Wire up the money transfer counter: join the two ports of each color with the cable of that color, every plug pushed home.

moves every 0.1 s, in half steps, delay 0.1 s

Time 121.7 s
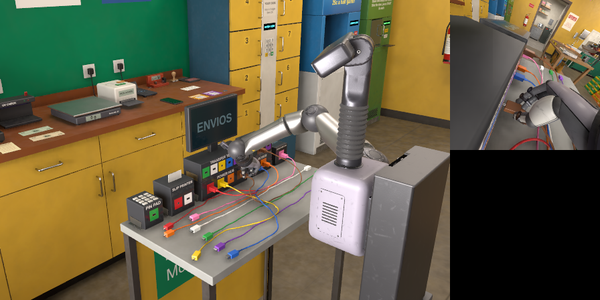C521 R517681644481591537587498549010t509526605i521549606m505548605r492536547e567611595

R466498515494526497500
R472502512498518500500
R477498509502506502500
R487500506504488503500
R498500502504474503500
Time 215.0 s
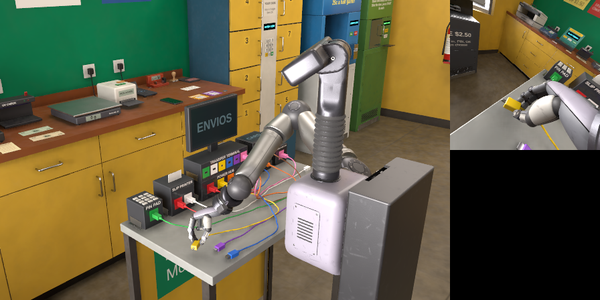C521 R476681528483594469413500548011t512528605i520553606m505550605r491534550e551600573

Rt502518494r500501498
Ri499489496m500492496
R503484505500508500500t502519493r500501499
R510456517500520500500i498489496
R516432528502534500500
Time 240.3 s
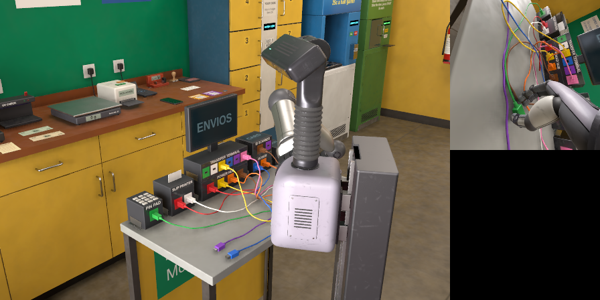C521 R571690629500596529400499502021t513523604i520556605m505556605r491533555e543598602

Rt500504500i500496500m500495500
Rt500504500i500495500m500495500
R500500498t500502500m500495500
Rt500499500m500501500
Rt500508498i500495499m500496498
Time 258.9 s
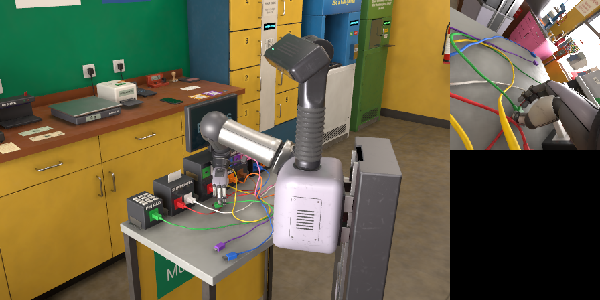C521 R494687601500600496488496401014t513526604i520553605m505552605r491534555e487606566

Rt500504500i500496500m500495500
Rt499499500i500496500m500499499
Ri500496500m500500499
R495510503i500496500
R495506503i500495500
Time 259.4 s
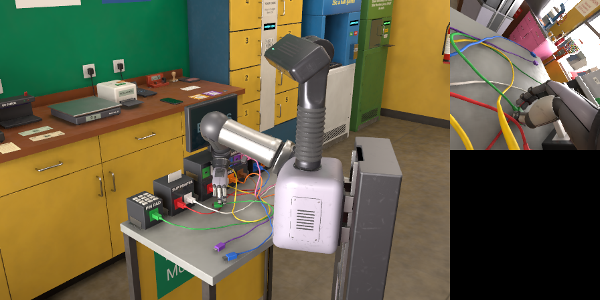C521 R494687601500600496488496401011t512525605i520547605m505550605r491534555e487606566

R498492500i500495500
R502476498t500502500i500497500
R509456491t501509498i499498499m500496499r500500499
R519444482t500504500i500498500m500497500r501500500
R519454478t500505500i500499500m500496500
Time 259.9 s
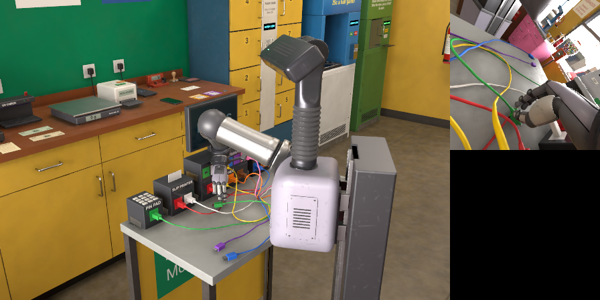C521 R494683600501600494488494401003t513529604i520542605m505548605r491534555e488604564

Rm500496501r500500501
Rt500504500m500496500
Rt500504500m500496500
Rt500504500
Rt500503499i499498499m500498499
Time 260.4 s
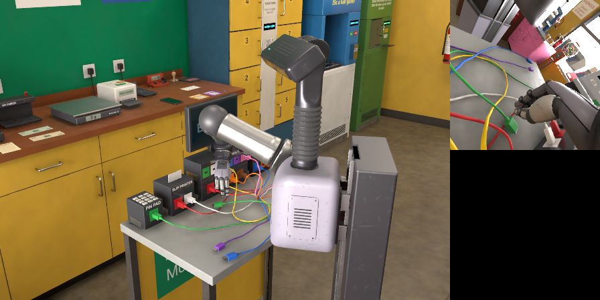C521 R496678599501600494488494401000t513534604i520542605m505543605r492534556e488600561

Rt500501499i499499500m500500499
Rt500495500i501506501m500507500
Rt500488500i501514500m500514500
R500498498t500487501i500515500m500515501
Rt500490500m500510500
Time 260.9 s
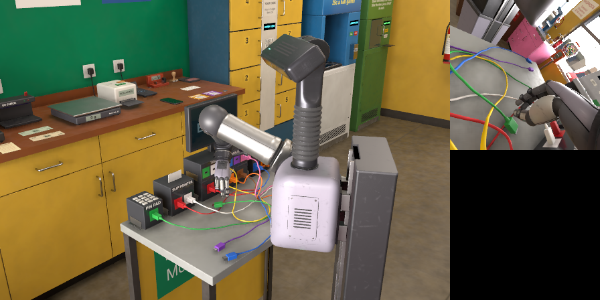C521 R496678598501600494488494401011t513527604i521550606m505552605r492534556e488600561

hold
Ri500502500
hold
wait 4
R494514503501496504500
R487530508503492508500
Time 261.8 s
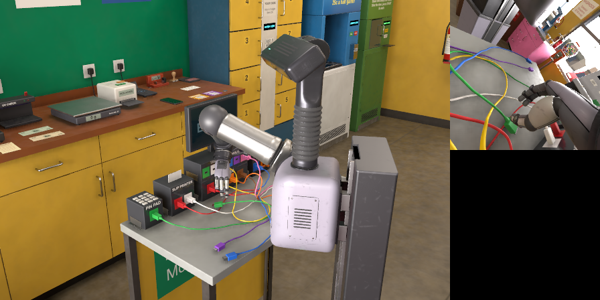C521 R496678598501600494488494401026t513520604i520558606m505559605r492534556e488600561

R482548512503492508500
R484556512
R489546509
R495532503
hold
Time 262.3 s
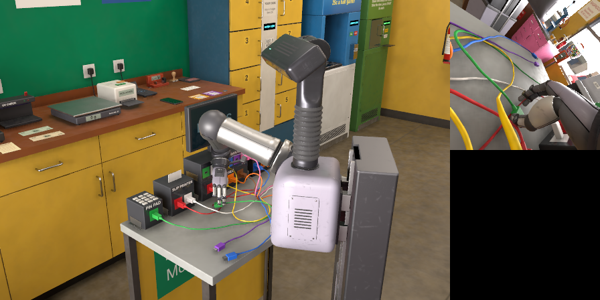C521 R493687601497600496493496400026t513520604i520558606m505559605r492534556e488605565

Rt500504500i500495500m500496500
Rt500505500i500494500
Rt500505500i500494500m500495500
Rt500504500i500494500m500495500
Rt500504500i500494500m500495500
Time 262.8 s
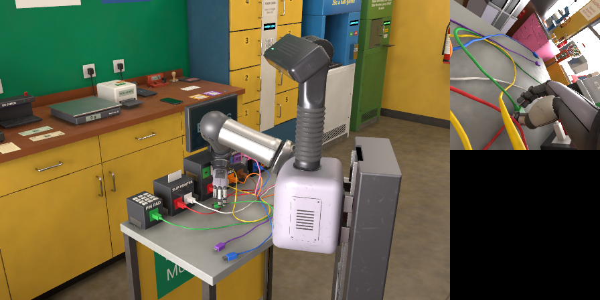C521 R493688600496600497492497400016t513525604i520552606m505554605r492534556e488606566

Rt500499500i500494500m499500500
Ri500493500m500501500
Ri500493500
Rt500506499i499497498m500497499
Rt501513497i498496497m500493498r500500498
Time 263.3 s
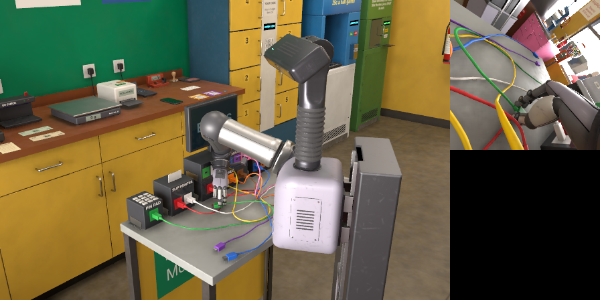C521 R493688600496600497492496400012t513524605i521543606m505554606r492534556e488606566

R495506503t501511497m500494498
R498492502t500505499i500499500m500497499r500500497
R502476498
R509456493t500501500r500500498
R519444482t500504499i499498500m500498500r500500498
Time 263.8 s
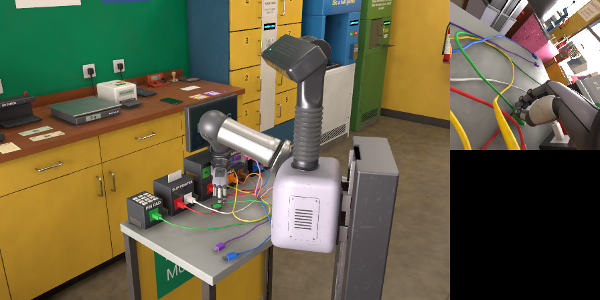C521 R493685601497600495492495400000t513532603i519542604m505548604r492534553e488603564

R519454480t500499501i500500501m500499501r500500503
Rt500501502m500498502
Rt500501501m500497501
Rt500504500m500495500
Rt500503499i500498499m500498499
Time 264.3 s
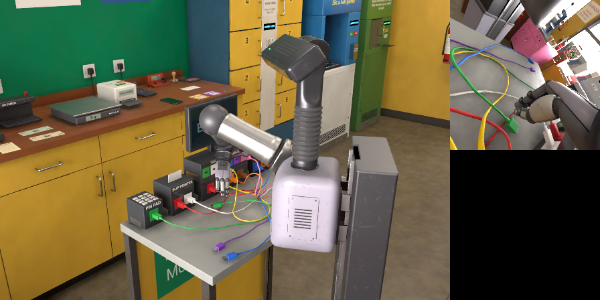C521 R496679598497600496492495400000t513533605i520542606m505545605r492534555e488599561

Rt501510497i499495498m500496498r500500499
R501498496t502516493i498492496m499494496r500500497
R500498498t502515494i498493497m499495497r500500498
Rt501503498i500502500m500503500
Rt501488501i500513501m501513501r500500502
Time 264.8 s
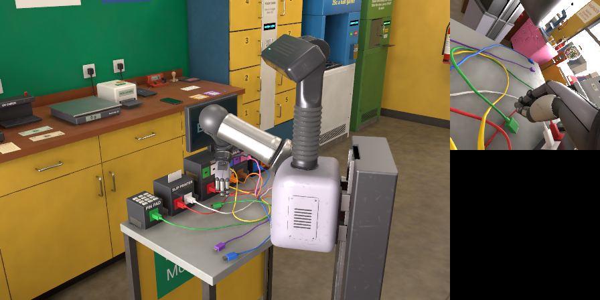C521 R496679598497600495492495400000t512538603i520541605m504543604r492534553e488599561

Rt500481501i501518500m501516501
Ri500515500m500513501
hold
Rm500503500
hold
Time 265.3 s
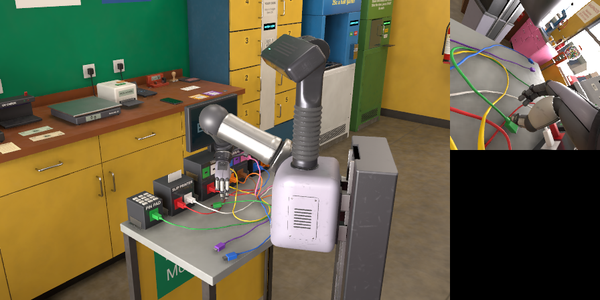C521 R496679598497600496492495400027t512520604i520559605m505559605r492534555e488599561

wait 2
R496502499504506503500
R482508502509518507500
R471516504513526510500
R473526506511522508500
R481534507507514505500
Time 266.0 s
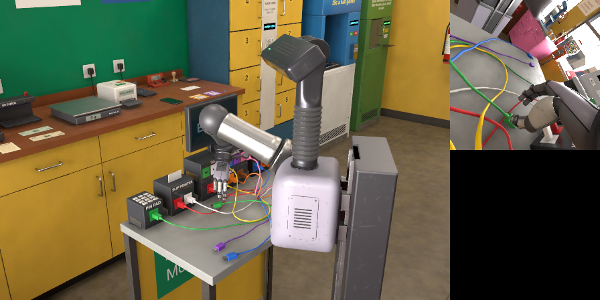C521 R493681599494600500485499401028t512519604i520560605m505560605r492534555e488599561

R489536507
R494534503
R498528500
R500522498
hold
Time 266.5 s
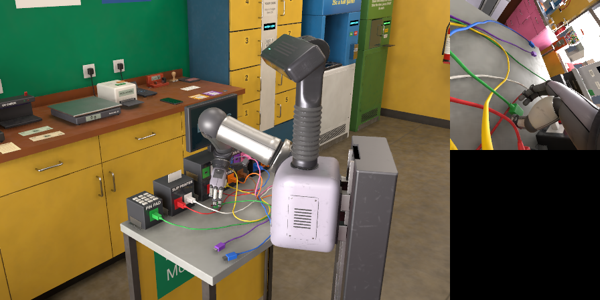C521 R490688600492600503479501402028t512519604i520560605m505560605r492534555e487603563

R500506498
hold
Rt501500501
hold
Rt501502500i500497500m500498500
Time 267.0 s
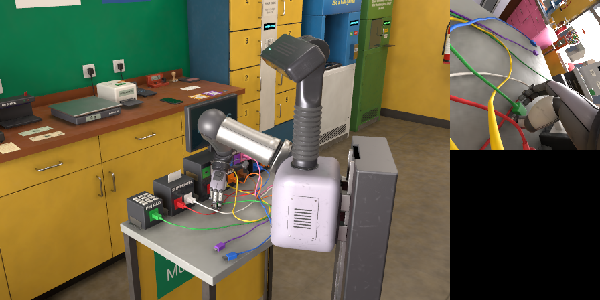C521 R490690600492600503479501402029t513519605i520560605m505560605r492534555e487603563

Rt500506500i500495500m500495500
R498500500i500494500
Rt500505500i500494500m500495500
Rt500505500i500494500m500495500
Rt500505500i500494500m500495500
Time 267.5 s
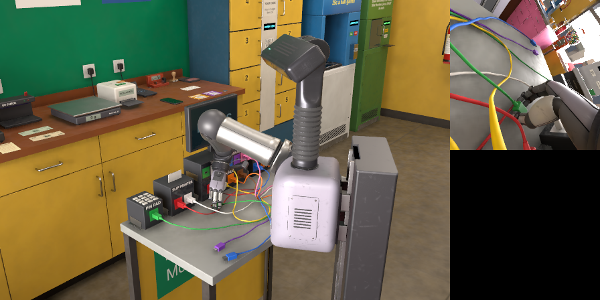C521 R490690601492600503479501402017t513524605i520553606m505555605r492534555e487604563

Rt500500499i499493500m500501500
Rt500508498i499495499m500496499
Rt501516495i498491497m500492497r500500498
R500498498t502522493i498489495m499489496
R500494498t502522493r500500498
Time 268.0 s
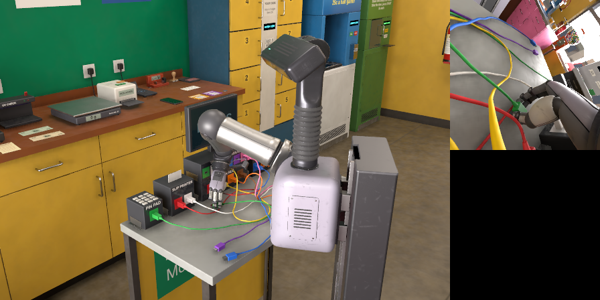C521 R490690601492600503479501402014t512525605i520550606m506553605r492534554e487604563

R499484496r500500498
R497474494r500500498
R498464484r500500498
R499456476
R499462476r500500498
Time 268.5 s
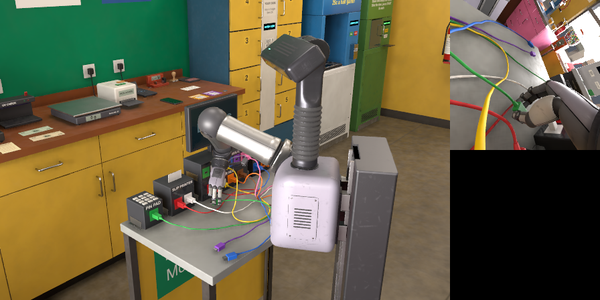C521 R489685599492600503479501402013t512526605i521550606m505552605r492534551e488601561

R500476484
hold
Rr500501498
hold
hold
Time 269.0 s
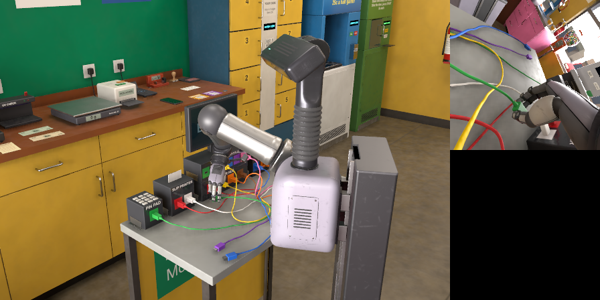C521 R489682597492600503479501402013t512526605i521550606m505552605r492535549e488598558

R504498458501492508500
R507500422502482516500r500501499
R507502392503474525500
R505508388502470527500
R503524407501476522500
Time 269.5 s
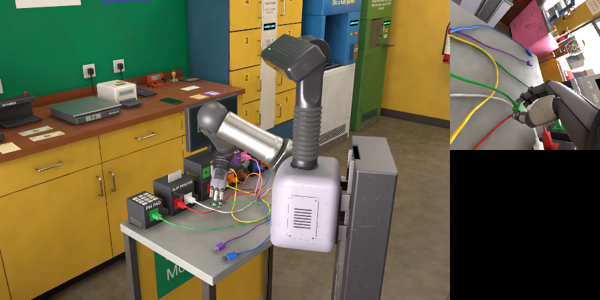C521 R489682585481598503489501401013t512526605i521550606m505552605r492536547e488595551

R501540434500484514500
R501542462
R500532482500496502500
R501518494
R500508498t502516495i498492497m500493497
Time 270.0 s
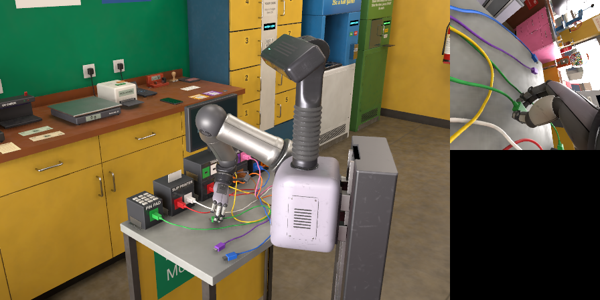C521 R489689574473596501498501400013t512526605i521550606m505552605r492536547e487595545

R500502498t500505499i499497499m500497499
Rt500499500i500501500m500501500
Rt500498500i500502500m500502500
Rt500497500i500503500m500504500
Rt500497500i500504500m500504500
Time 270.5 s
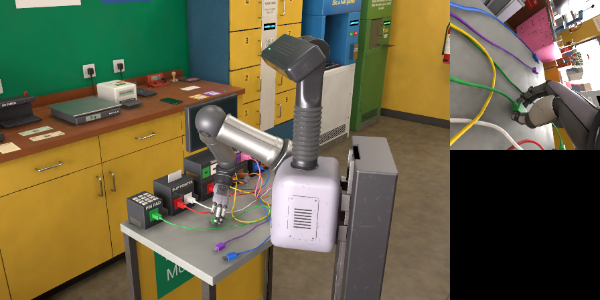C521 R489690574473596501498501400018t512523605i520552606m505555606r492536547e487596546

Rt500496500i500507500m500505500r500499504
Rr500498505
Rt501499499i500503499m500501499r500498506
Rr500499504
R500496498m500499500r500500503
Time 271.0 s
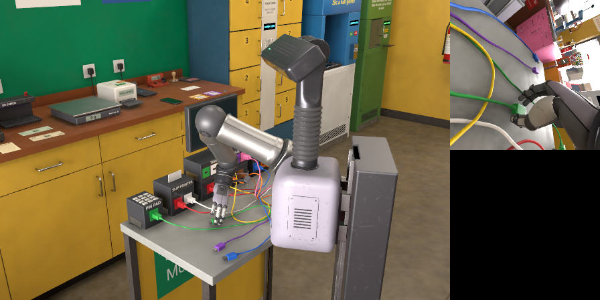C521 R489690574473596501498501400027t512520605i520559605m505559605r492534553e487596546

R500488498r500500502
R500474498
R500456498e518466488
R500444498e530450490
R502438498e534446488
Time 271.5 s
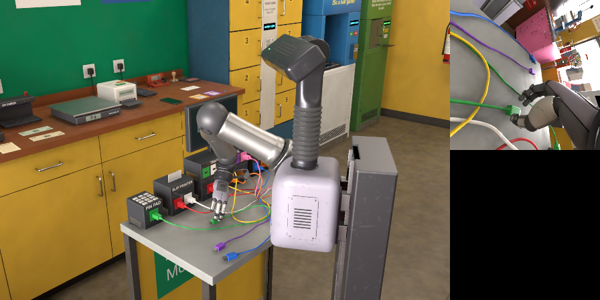C521 R489685574473596501498501400026t513520604i520559605m505559605r492534555e488593544

R502442498e534450490
R502458498e525466493
R500478498
hold
hold
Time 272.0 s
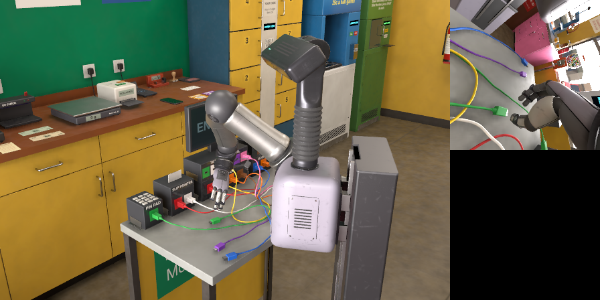C521 R490676574473596501498501400026t513520604i520559605m505559605r492534555e494584542

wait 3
R502500500500484500500
R502500502500468500500
R501500504500456502500
R501500506500454502500
R503500506498452500500
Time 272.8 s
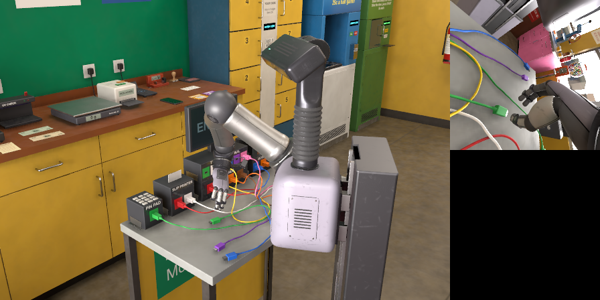C521 R490676574473596497513501401026t513520604i520559605m505559605r492534555e493585543

R503500506498452500500
R501502504500452500500
R501502504500452502500
R501500504500452500500
R501500504500454500500
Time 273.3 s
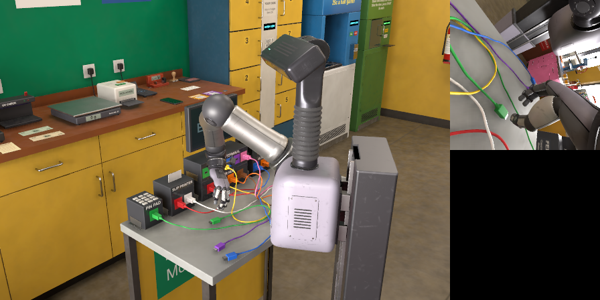C521 R490677575475596487546500411026t513520604i520559605m505559605r492534555e492587544

R502500502500468500500
hold
hold
hold
R502522498500500500500
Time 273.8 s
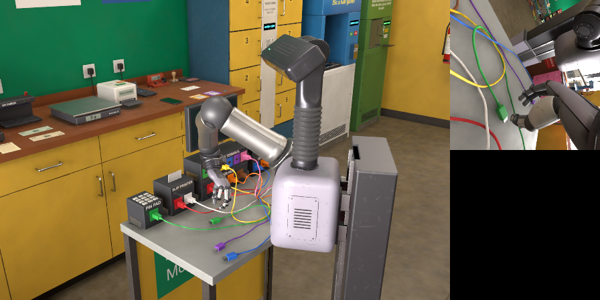C521 R490677576479596482564500423026t513520604i520559605m505559605r492534555e491589543

R502548498500498500500
R502562500
R502560500
R500546498
R503530496
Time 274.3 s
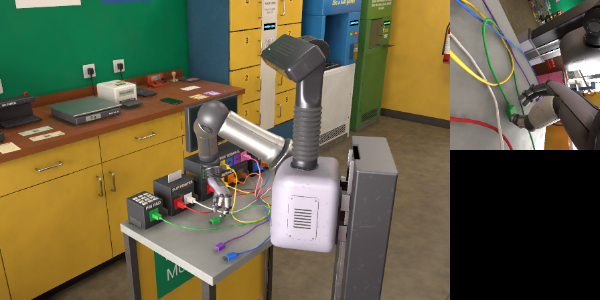C521 R491687576479596481565499424026t513520604i520559605m505559605r492534555e487595547

R500516498
R500506498t500503500i500497500m500496500
Rt500504500m500495500
R500500498i500497501m500495500
Rt500504500i500496500m500495499
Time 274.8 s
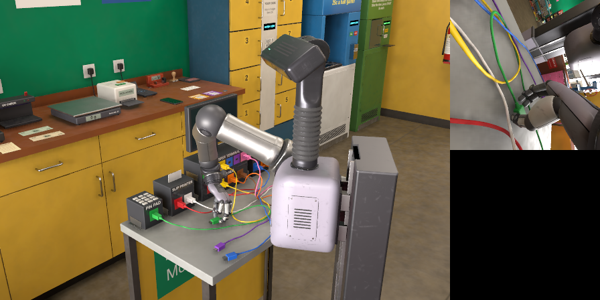C521 R490690576479596481565500424022t513522604i520557605m505556605r492534555e487596548

Rt500503500i500496500m500495500
Rt500503500i500494500m500495500
Rt499499500m500501500
Ri500495500
R500498498i500494500
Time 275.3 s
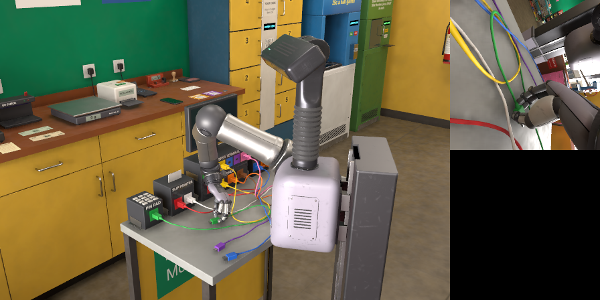C521 R491690576479596481565500424014t513524605i520551606m505551606r492534555e487596548

R500496498i500494500
R500492498i499494500
R502482498t501506499i499498499m500498499
R502468498t502514496i498496497m500494498r500500498
R500454498t503520494i498492496m500492497
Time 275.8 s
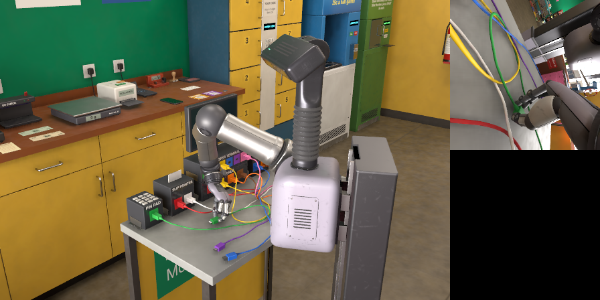C521 R491688576479596481565500424012t512524604i520545606m505552605r492534555e487594547

R500446498i498491495m500493497r500500497
R500458498i498489495m500491496
Rt502517494r500500498
Ri497490496r500500498
Rr500500498
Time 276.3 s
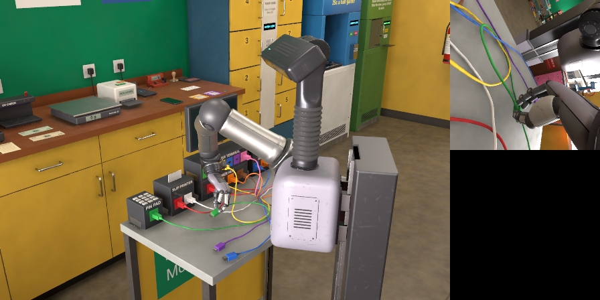C521 R491681576479596482565500424009t512527604i521545605m506551605r492534552e489591545

hold
Rr500500498
R502510498
R503528496
R501544496500502500500r500501498
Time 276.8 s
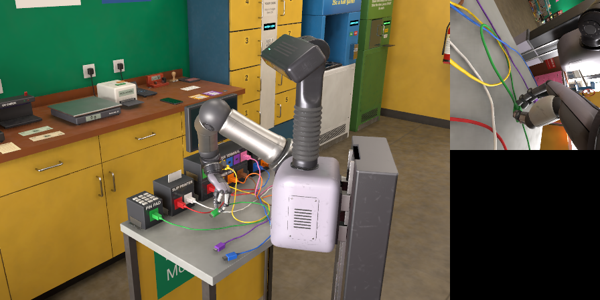C521 R491682576479596481565500424009t512527604i520546606m506551605r492534549e489591545

R500548498
R500538498t502515495i498491497m499492497r500501500
Rt501507498i499500499m499498499r500499503
Rt501496500i501510500m499505500r500498505
R501506496t501493501i500513500m500508500r500498506
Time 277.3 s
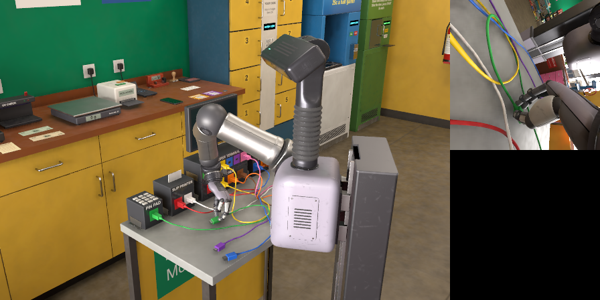C521 R491689576478596482564500423010t512527604i520547605m505552605r492534550e487595548

Rt501492501i500513500m500508501r500500505
Ri499506500
R500498498t500498500m500501500
hold
R500500498
R500504498
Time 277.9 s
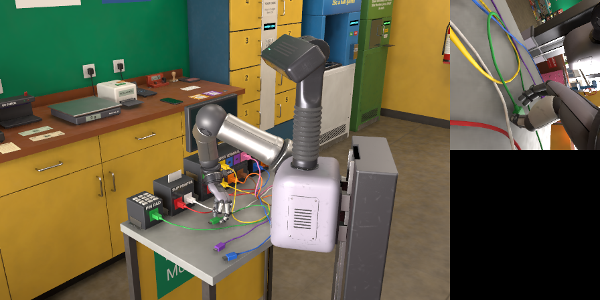C521 R491690576479596482564500423027t513520604i520559605m505559605r492534555e487596548

R500506498
hold
hold
R496498497505496493500
R494496497508492487500i501500500
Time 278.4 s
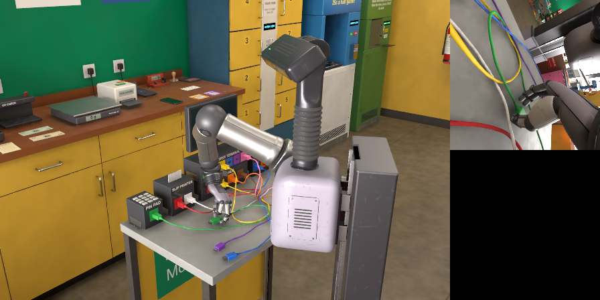C521 R491690576479596482564499423026t513520604i519558605m505559605r492534555e487596548

R493496495508492489500
R497498495t500505500i500496500m500496500
R501500496502498498500i500495500m500495500
R502502498t500505500i500495500m500495500
Rt500504500i500495500m500495500
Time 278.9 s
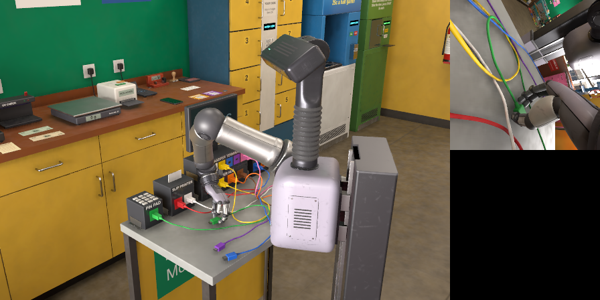C521 R490690576485598485567498426019t513524604i520555605m505555605r492534555e486597545

R500500498t500504500i500495500m500495500
Rt499500500i500494500m500495500
Ri500494500m500500499
Ri500494499m500501499
R500500500i500493499
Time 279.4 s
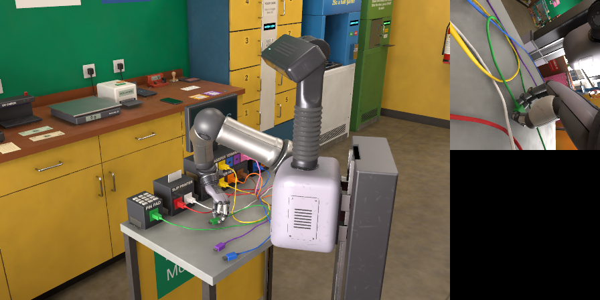C521 R490690576485598485567498426014t512523605i520548606m505552605r492534555e486597545

R500496500t501506499i499497499m500497500
R500492500t502514496i498495498m500494498r500500499
R500478498t503520494i497493497m500491497r500500497
R500464498t502515495i498494497m500494497
R500450498t502513496i499493497
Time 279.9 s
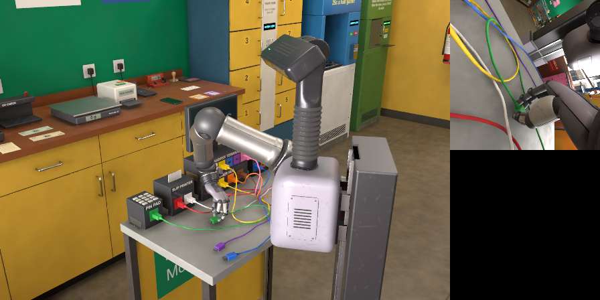C521 R490688576485598485567499426011t512526604i520547606m506551605r492534553e486597544

R500444498r500500498
R502458498r500500498
hold
R500492498r500500498
hold
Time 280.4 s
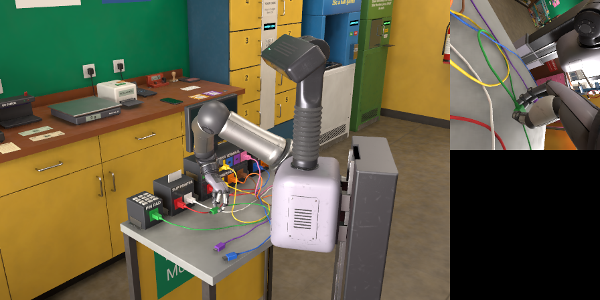C521 R490680576485598485567499426011t512526604i521547605m506551605r492534550e489592541

hold
Rr500501498
R502494498500502500500
R504478503498514500500
R505460507498530500500
R507448511498542502500m499493497r500501499
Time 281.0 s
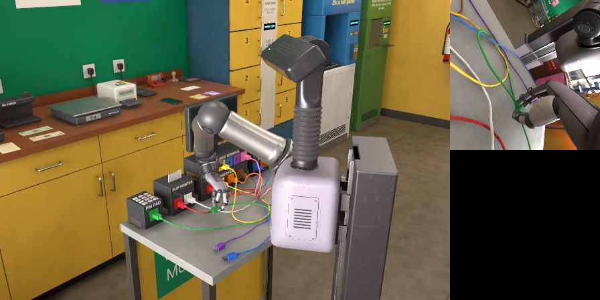C521 R490678576485598485564498423011t512526604i521547605m506551605r492535548e490590542

R509444511498548502500
R510446514498548502500
R510448515498550502500
R512450518498550502500
R513452522498550502500
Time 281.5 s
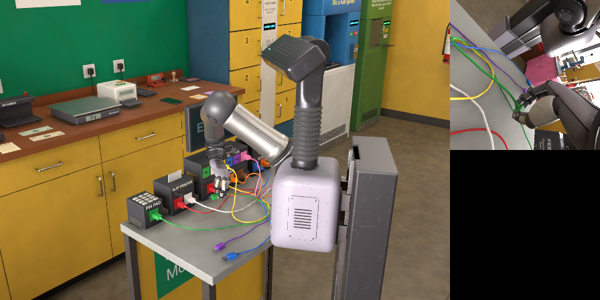C521 R492667580479597490534497406011t512526604i521547605m505551605r492536547e495583545

R515456526496550501500
R516464532496550501500
R519474537498548500500
R520484543498548500500
R518492545498550500500
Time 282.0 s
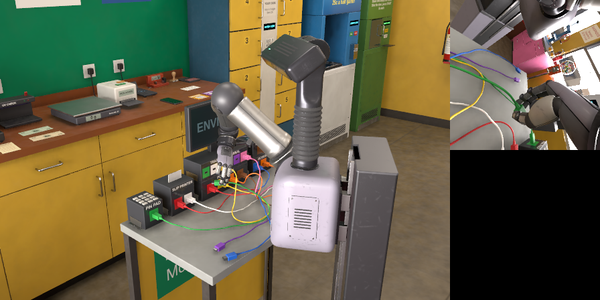C521 R495660587476597496498495400011t512526604i521547605m505551605r492536547e499580550

R512498548498550502500
R503504549498550502500
R493508548498550502500
R484512544498550502500
R476514541500548502500
